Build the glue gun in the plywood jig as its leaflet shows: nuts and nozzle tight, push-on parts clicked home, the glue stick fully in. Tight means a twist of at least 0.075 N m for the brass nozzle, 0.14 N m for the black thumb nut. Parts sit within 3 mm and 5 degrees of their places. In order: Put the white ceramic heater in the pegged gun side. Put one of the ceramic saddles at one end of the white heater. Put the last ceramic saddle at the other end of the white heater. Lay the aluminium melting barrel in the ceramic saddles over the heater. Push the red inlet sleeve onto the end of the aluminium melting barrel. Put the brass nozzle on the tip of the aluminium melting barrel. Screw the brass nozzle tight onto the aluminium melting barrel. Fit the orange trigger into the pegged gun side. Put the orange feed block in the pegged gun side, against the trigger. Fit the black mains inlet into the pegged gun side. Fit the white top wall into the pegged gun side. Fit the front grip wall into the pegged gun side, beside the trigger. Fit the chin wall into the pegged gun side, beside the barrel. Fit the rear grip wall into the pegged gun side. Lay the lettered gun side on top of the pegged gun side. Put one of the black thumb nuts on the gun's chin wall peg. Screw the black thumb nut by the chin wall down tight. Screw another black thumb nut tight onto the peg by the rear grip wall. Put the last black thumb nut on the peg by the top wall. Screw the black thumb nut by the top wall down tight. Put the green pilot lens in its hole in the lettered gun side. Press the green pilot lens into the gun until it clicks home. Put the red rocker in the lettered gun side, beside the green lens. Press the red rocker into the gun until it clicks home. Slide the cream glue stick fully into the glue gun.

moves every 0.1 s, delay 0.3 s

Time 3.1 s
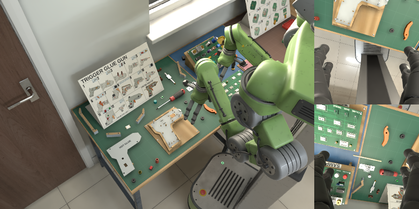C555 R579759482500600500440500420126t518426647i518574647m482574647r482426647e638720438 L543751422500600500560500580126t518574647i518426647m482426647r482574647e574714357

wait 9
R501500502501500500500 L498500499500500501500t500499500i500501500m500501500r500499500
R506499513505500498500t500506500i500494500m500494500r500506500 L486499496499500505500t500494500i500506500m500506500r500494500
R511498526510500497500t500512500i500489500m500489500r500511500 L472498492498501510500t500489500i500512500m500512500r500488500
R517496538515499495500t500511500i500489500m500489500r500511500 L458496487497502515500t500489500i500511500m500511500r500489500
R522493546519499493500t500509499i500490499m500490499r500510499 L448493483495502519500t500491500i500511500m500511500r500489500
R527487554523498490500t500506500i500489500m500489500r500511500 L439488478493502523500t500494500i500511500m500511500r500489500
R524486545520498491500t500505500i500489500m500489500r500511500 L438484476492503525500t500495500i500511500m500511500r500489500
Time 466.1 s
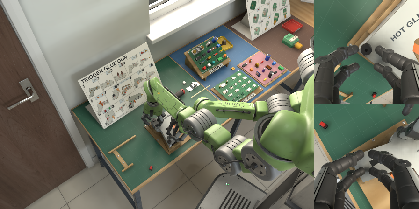C555 R515795412447585493487500599006t518489647i518510646m482511647r482489647e624731408 L492796433500600493600500502028t518522647i518478647m482479646r482522647e537712379

L506500506500440499500t500495500i500505500m500507501r500495500
Rm500506502 L505499507500444500500t500495500i500505500m500504500r500495500
L502499504500464500500t500495500i500505500m500506500r500495500
L501500500500490500500t500495500i500505500m500505500r500495500
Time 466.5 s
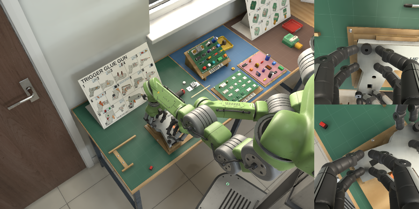C555 R515795413447585493487500599006t518489647i518510646m482511647r482489647e624731408 L495797435505600496562500578025t518520647i518479647m482479647r482521647e536708380

Rr500496502 L499500496500522500500t500499499i500503499m500503499r500497499
L497500494500547500500t500496498i500507497m500506497r500494497
L495500493500559500500t500492496i500512495m500510495r500490495
L494500494500561500500i500513495m500510496r500490496
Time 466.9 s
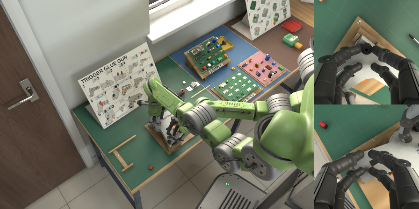C555 R515795413447585493487500599006t518489647i518510646m482511647r482489647e624731408 L496796437506600498529500596016t518515647i518484647m482486647r482514647e536708380

L493499495500561500500t500491497i500513495
L492499497500561500500
L492499499500561500500
L492499501500561500500
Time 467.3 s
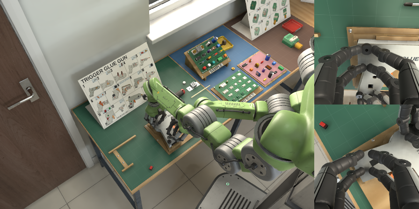C555 R515795413447585493487500599006t518489647i518510646m482511647r482489647e624731408 L494797434503600494590500543014t518514646i518485646m482494643r482507643e536711379

L493500503500561500500
Rr500495501 L493500505500561500500
Rm500505501 L495499507500561500500
L497499507500561500500
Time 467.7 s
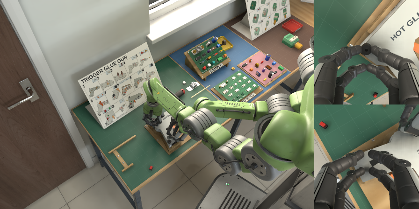C555 R515795413447585493487500599006t518489647i518510646m482511647r482489647e624731408 L491797434498600493595500468014t518514646i518484646m482494643r482507643e537714378

L499499508500561500500
Rm500505502 L500499508500561500500
L502500508501561500500
Rr500496502 L504500508501561500500
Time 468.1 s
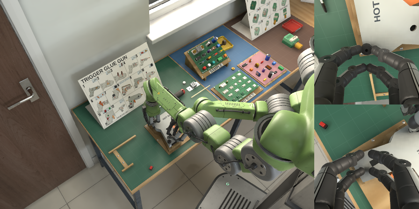C555 R515795413447585493487500599006t518489647i518510646m482511646r482489646e624731408 L488797437493600498525500403014t518514646i518485646m482494643r482507643e537718378

L506499507500561500500
L508499506500561500500
L509500504500561500500
L509500502500561500500
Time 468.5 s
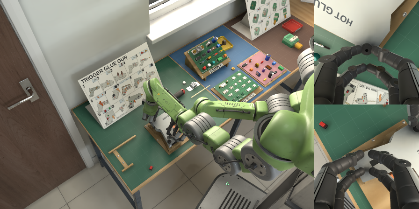C555 R515795413447585493487500599006t518489647i518510646m482511646r482489646e624731408 L488797440494600504451500413014t518514646i518485646m482494643r482507643e537720377

Rm500504503r500496503 L509499500500561500500
L510499498500561500500
L509499496500560500500
L508500495500560500500
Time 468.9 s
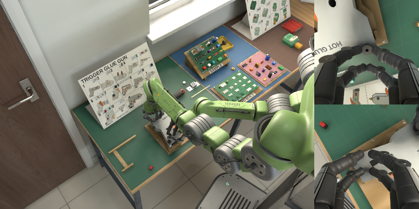C555 R515795413447585493487500599006t518489647i518510646m482511646r482489646e624731408 L492797442499600507400500494014t518515647i518485646m482494643r482507643e538721377

L506499493500561500500
L505499492500557500500
Rr500496501 L503499495500536500500
L501500498500514500500
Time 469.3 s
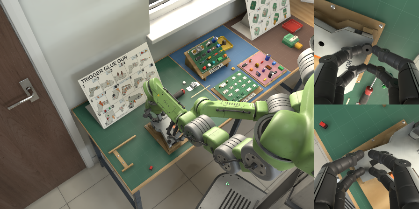C555 R515795413447585493487500599006t518489647i518510646m482511647r482489647e624731408 L495797441505600505432500573014t518515647i518485646m482494643r482507643e538723376

Rm500504501
R502506499
Rm500505501 L501499499t500493497i500509497m500503499r500497499
Lt500498499i500503499m500501500r500499500
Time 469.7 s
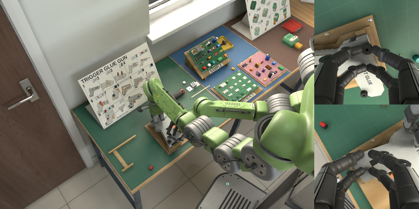C555 R515795413447585493487500599006t518489647i518510646m482511647r482489647e624731408 L496797439507600503469499595014t519515647i518485646m482494643r482507643e538723376

L500498500500496500500t500501500i500499500m500499500r500501500
Rm500504502 L499499502499476500500t500501500i500499500m500499500r500501500
L497499505499453500500t500501500i500498500m500498500r500502500
L495499505500441500500t500502500i500498500m500497500r500503500
L493500504500439500500t500505500i500494500m500492501r500508501
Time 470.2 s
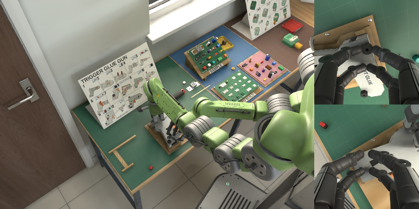C555 R515795413447585493487500599006t518489647i518510646m482512646r482489646e624731408 L496796439506600503463500593017t519517647i518484647m482493644r482508644e538723377

Rm500504502 L492500502500439500500t500505500i500495500m500490502r500510502
L491499502500438501500t500503500i500497500m500490502r500509502
L492500499500439501500r500506502
L492499498500439501500t500499500m500496501r500504501
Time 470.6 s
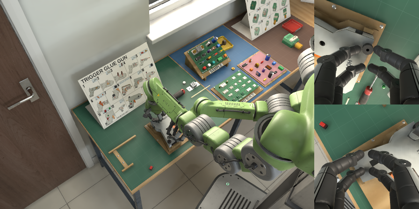C555 R515795413447585493487500599006t518489647i518510646m482511647r482489647e624731408 L494797442503600506407500536025t519521647i518480647m482488644r482513644e537721377

L493500496500439500500
L494499495501439500500
Rm500503502 L495499492500439500500m500499500
L497499491500439500500
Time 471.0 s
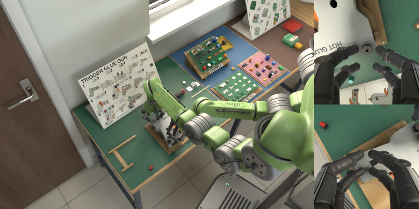C555 R515795413447585493487500599006t518489647i518510646m482511647r482489647e624731408 L490796441496600505413499450028t519522647i518478647m482480646r482521646e537719377

L498500491500438501500e499496501
L501501491500438501500e499496502
L502499492500439500500e499493502
L504499492500439500500e498497502
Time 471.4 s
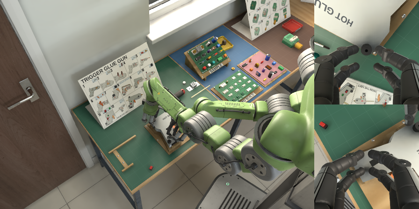C555 R515795413447585493487500599006t518489647i518510646m482511647r482489647e624731408 L488796438493600501484500401027t519522647i518478647m482479646r482522646e537717377

L506500492500439500500e499499501
L507500494500439500500e499498501
L507499496500439500500e499500501
Rr500497501 L508500497500439500500e499498501
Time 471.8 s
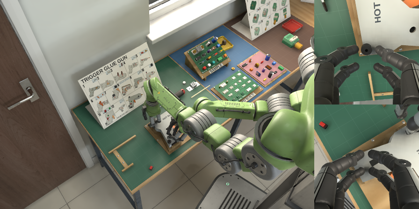C555 R515795413447585493487500599006t518489647i518510646m482511647r482489647e624730408 L489797435495600495566500425027t519522647i518478647m482478646r482522646e537716378

L509499499500439501500e500501500
Rm500504501 L509499501500438501500
L509500503500438500500e499500500
L507499505501439500500t500496499i500503500m500502500r500498500e499499500
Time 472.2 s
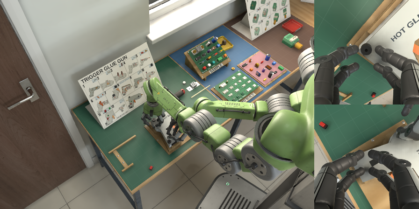C555 R515795413447585493487500599006t518489647i518510646m482511647r482489647e624730408 L492797434500600493600500492027t519522647i518478647m482478646r482522646e537715378

L505500505500439500500t500494499i500505500m500508500r500492500e499497501
Rr500497502 L504500506500443500500t500495500i500505500m500509500r500496500
L503500504500463500500t500496500i500505500m500504500r500495500
L501500501500490500500t500501500i500505500m500504500r500495500
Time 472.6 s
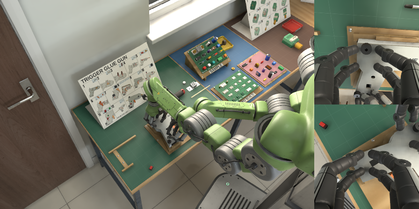C555 R515795413447585493487500599006t518489647i518510646m482511646r482489646e624730408 L495797435505600496560500580024t519520646i518480647m482479646r482521646e537715378

Rr500497502 L499500496500521500500t500499500i500502500m500501500r500499500
Rm500503502 L497499493500544500500t500495498i500506497m500506498r500495498
L496499493500555500500t500491497i500511495m500510496r500491496
L495500494500557500500t500490496i500513494m500511495r500490495
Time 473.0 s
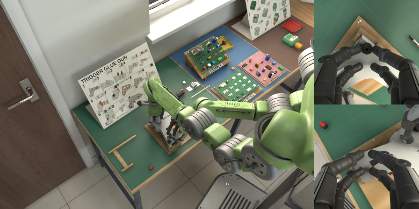C555 R515795412447585493487500599006t518489647i518510646m482512646r482489647e623730408 L496797437507600498526501597017t518517647i518484647m482487646r482514647e537714378

L494499495500558500500i500513495m500508497r500492497e501509499
L493499497500557500500t500491497
L492499498500557500500
Rr500497501 L492499500500558500500
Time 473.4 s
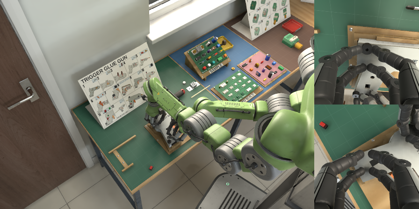C555 R515795413447585493487500599006t518489647i518510646m482511647r482489647e624731408 L494797434503600494586501551014t519515646i518485646m482494643r482507643e537717378

L493499502500558500500
L494499503500557500500
L495499505500557500500
L496500506500557500500
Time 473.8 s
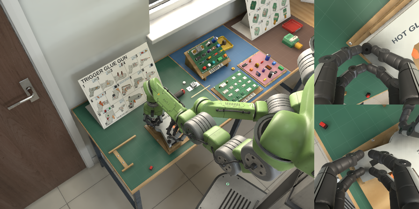C555 R515795413447585493487500599006t518489647i518510646m482511647r482489647e624731408 L491797433498600493598500480014t519515646i518485646m482495644r482507644e537719377

Rm500503501 L497499507500558500500
L499499507500558500500
L501499508500558500500
L502500508500557499500
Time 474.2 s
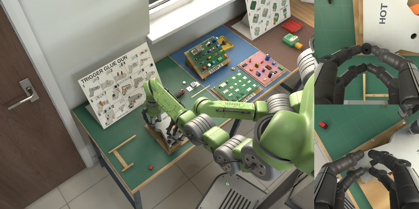C555 R515795413447585493487500599006t518489647i518510646m482511647r482489647e624731408 L488797436494600496552500415014t519514646i518485646m482495644r482507644e538721377

L504499507500557499500
L506499506500557500500
L507500505500557500500
L508500504500557500500
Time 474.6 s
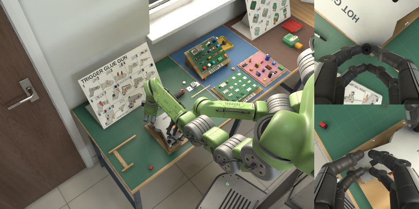C555 R515795413447585493487500599006t518489647i518510646m482511646r482489647e624731408 L488797440494600502462500407014t519514646i518485646m482495644r482507644e538723377

L509499502500558500500
L509499500500558500500
Rm500502502 L509500498499557499500
L509499497499557499500
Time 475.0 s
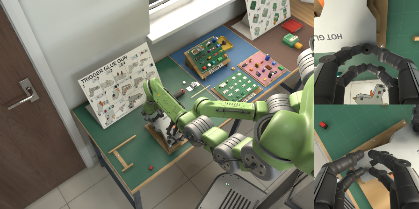C555 R515795413447585493487500599006t518489647i518510646m482511646r482489647e624731408 L490797442496600506410500455014t519515646i518485646m482495644r482507644e538724377

L508499495500558500500
Rr500498501 L507499494500554500500
L504499496500534500500
L502499498500513500500
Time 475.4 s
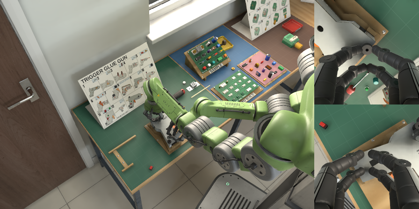C555 R515795413447585493487500599006t518489647i518510646m482511647r482488647e624731408 L494797442503600506411500546014t519515647i518485646m482495644r482507644e538725376

Rm500503501r500499501
Le498502502
hold
Lt499489496i501512496
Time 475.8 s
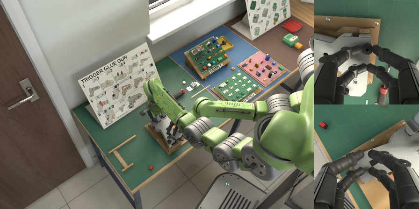C555 R515795413447585493487500599006t518489647i518510646m482511647r482488647e624731408 L495797441505600504436500577015t520516647i518485646m482495644r482507644e538726376

Lt499492497i501509497m500504499r500496499
Lt500497499i500503499m500501499r500499499
L501499500500497500500t500501500i500499500m500499500r500501500
L499499501500484500500t500501500i500499500m500499500r500501500
L498499503500469500500t500502500i500498500m500498500r500502500
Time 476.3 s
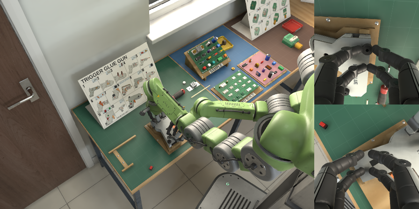C555 R515795413447585493487500599006t518489647i518510646m482511647r482489647e624731408 L495797440505600504437500577015t520516647i518485647m482494644r482507644e538726376

L496499503500460500500t500502500i500498500m500497500r500503500
L496499502500461500500t500505500i500495500m500492501r500507501
L497500501500475500500t499503500i500496500m500489502r500509502
Lm500490502r500508502
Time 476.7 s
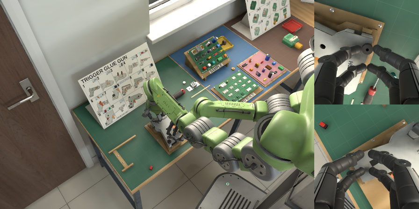C555 R515795413447585493487500599006t518489647i518510646m482511647r482489647e624731408 L494796442503600506413500549020t520519647i518483647m482492644r482510644e538725377

Lr500506502
Lm500496501r500504501
Lt500496500i500503500m500501501r500498501
L499500500501500500500t500494500i500505500m500504501r500495500
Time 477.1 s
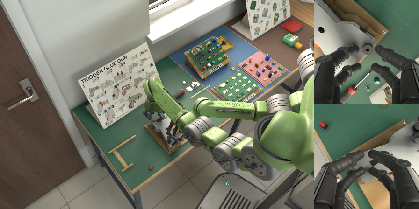C555 R515795413447585493487500599006t518489647i518510646m482511647r482489647e624731408 L493796442502600506404500528027t519522647i518479647m482481646r482519646e538725377

Lt500494499i500505500
Lt500494500i500506500m500506500r500494500
L500500500t500499500i500506500m500506500r500495500
Li500501500m500506500r500495500
Rm500502501 Lm500506500r500495500
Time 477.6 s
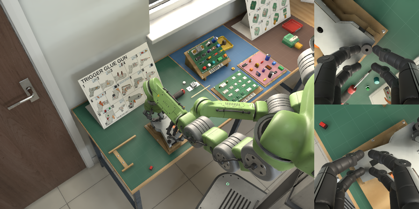C555 R515795413447585493487500599006t518489647i518510646m482511647r482489647e624731408 L493797442502600507404500528017t519516647i518483647m482484647r482516647e538725377

Lm500506499r500495500
Li500501499m500506499r500495500
Lt500494498i500510497m500507497r500493497
Rm500501501 Lt500483493i500525489m500520489r500480489
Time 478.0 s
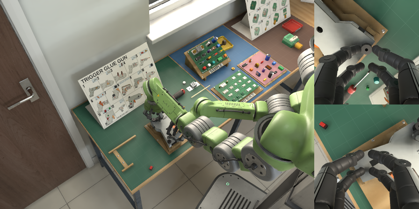C555 R515795413447585493487500599006t518489647i518510646m482511647r482489647e624731408 L493797442502600507404500528017t519516647i518483648m482491647r482510647e538725377

Lt500474486i500537479m500532478r500468478
Lt500472484i500539475m500535475r500466475
Li500539475r500466475
Li500539476r500466476
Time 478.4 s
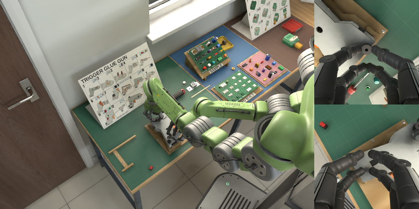C555 R515795413447585493487500599006t518489647i518510646m482511647r482489647e624731408 L493797442502600507404500528013t519514647i518485647m482495645r482506646e538725377

L501499499500503500500
L502499499500506500500
L502499499500512500500
L503499498500518500500
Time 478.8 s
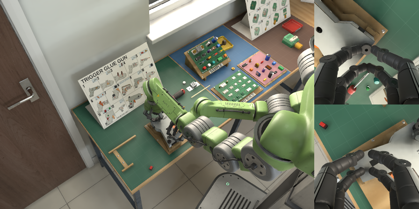C555 R515795413447585493487500599006t518489647i518510646m482511647r482489647e624731408 L493797442502600507404500529012t519513646i518485646m482496645r482505645e538725377

L503499498500521500500
L503499497500522500500
L503499497500522500500
L503499497500521500500
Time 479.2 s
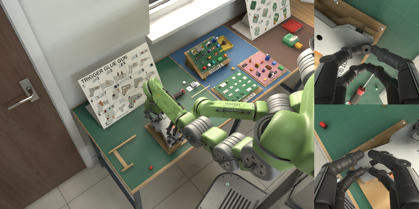C555 R515795413447585493487500599006t518489647i518510646m482511647r482489647e624731408 L494797442503600506412500548012t520513646i518485646m482496645r482505645e538725377

L502499497500521500500
L502499497500522500500
L502499496500522500500
L502499497500520501500
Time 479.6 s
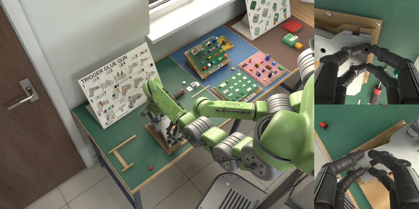C555 R515795413447585493487500599006t518489647i518510646m482511647r482489647e624731408 L495797441505600505431500572012t520513646i518485646m482496645r482505645e538725377

L501499498500513501500
hold
hold
L500499498500508500500
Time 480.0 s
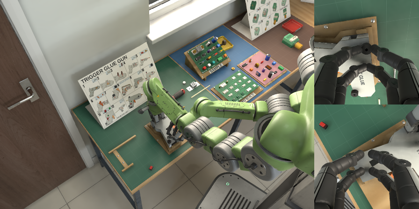C555 R515795413447585493487500599006t518489647i518510646m482511647r482489647e624731408 L496797440506600503455500589012t521513646i518485646m482496645r482505645e538726376

L500499497500514499500t497474486i501539476
L500499497500512500500i502539476
L499499498500505500500i502539476
Li502539476
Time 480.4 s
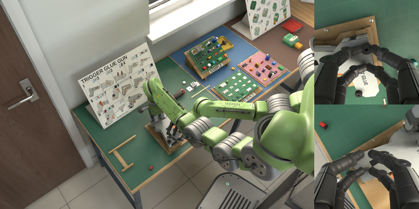C555 R515795413447585493487500599006t518489647i518510646m482511647r482489647e624731408 L496797440507600503464500593012t521513646i518485646m482496645r482505645e538725377

Li502539476
Lt499480490i502531484m500527483r500473483
Lt500493497i501511496m500510495r500490495
Lt500501500i500499500m500499500r500501500
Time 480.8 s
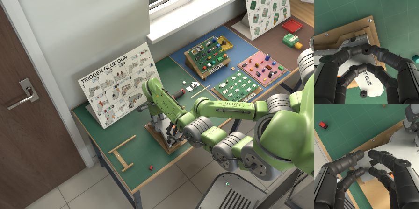C555 R515795413447585493487500599006t518489647i518510646m482511647r482489647e624731408 L496797439507600502468500595012t520513646i518485646m482496645r482505645e537725377

Lt500501500i500499500r500501500
Rr500499500 Lt500501500i500499500m500499500r500501500
Lt500502500i500499500m500498500r500501500
Lt499505500i500495499m500493500r500506500
Lt499508500i500493499m500487500r500512500
Rr500500501 Lt499505500i500495500m500488501r500511501
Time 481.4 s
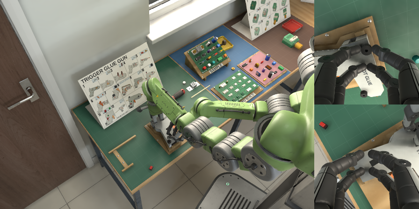C555 R515795413447585493487500599006t518489647i518510646m482511647r482489646e624731408 L496797439507600502468500595018t520516646i518482647m482493646r482508646e537725377

Lt499501500i500499500r500508501
Li500502500
Li500502500m500498500r500502500
hold
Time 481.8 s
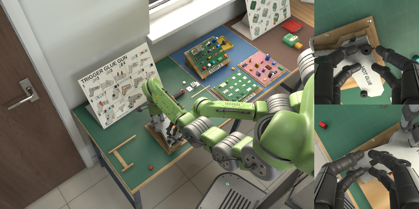C555 R515795413447585493487500599006t518489647i518510646m482511647r482489647e624731408 L496797439507600502468500595030t519523646i518477647m482481646r482519647e537725377

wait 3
L500499502500483501500
L500499504500467501500
L499499504500459500500
L497500503500461500500
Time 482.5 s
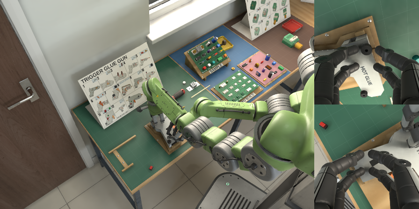C555 R515795413447585493487500599006t518489647i518510646m482511647r482489647e624731408 L496797439507600502466500594027t518522646i518479647m482479646r482521647e538725377

L497500502500475500500
hold
hold
L501499499500500500500
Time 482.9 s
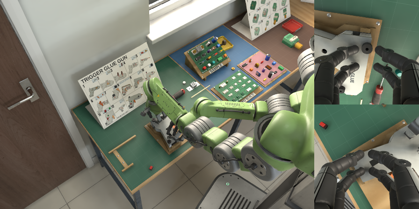C555 R515795413447585493487500599006t518489647i518510646m482511647r482489647e624731408 L495797441504600505422500563027t518522646i518479647m482479646r482521647e538725377

hold
hold
Rm500501501 L500501500t500498500i500503500m500502500r500497500
Lt500492500i500505500m500504500r500495500
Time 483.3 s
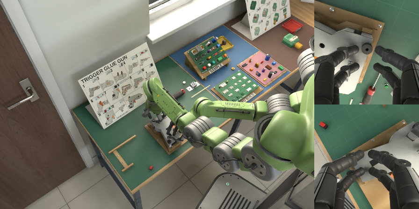C555 R515795413447585493487500599006t518489647i518510646m482511647r482489647e624731408 L495796441504600505420500560027t518522646i518479647m482479646r482521647e538725377

L499501499t500495500i500505500m500504500r500495500
L500500499t500495500i500505500m500504500r500495500
Lt500501500i500501500m500504500r500495500
Lm500504500r500495500
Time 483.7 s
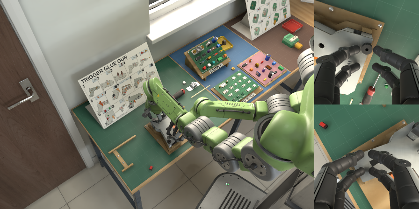C555 R515795413447585493487500599006t518489647i518510646m482511647r482489647e624731408 L494797442504600506420500560018t518516647i518482647m482482646r482517647e538725377

Lm500504500r500495500
Lm500504500r500495500
Lm500505500r500495500
Lm500505500r500495500
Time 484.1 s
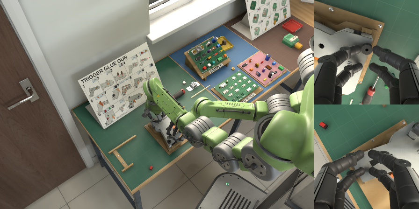C555 R515795413447585493487500599006t518489647i518510646m482511647r482489647e624731408 L494797441504600505420500560019t518518647i518483647m482486646r482512647e538725377

Lm500505500r500495500
Lm500505500
Lt500495499i500507498m500506498r500493497
Lt500485494i500522491m500520489r500479488
